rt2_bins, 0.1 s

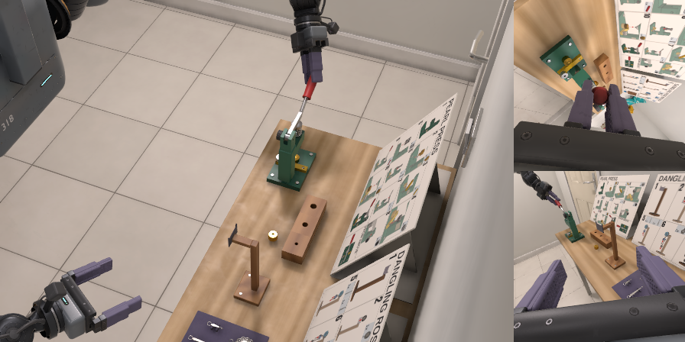R 410 -245 1057, 49 85 -21, 86 -50 0, 94. L 540 489 1002, 37 -65 -67, 64 -34 69, 21. Base. Camera 887 -755 2114, -25 61 -75, 93 37 0

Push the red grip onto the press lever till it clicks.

0 128 128 128 128 128 128 0 128 125 126 128 128 128 255 128 128 128
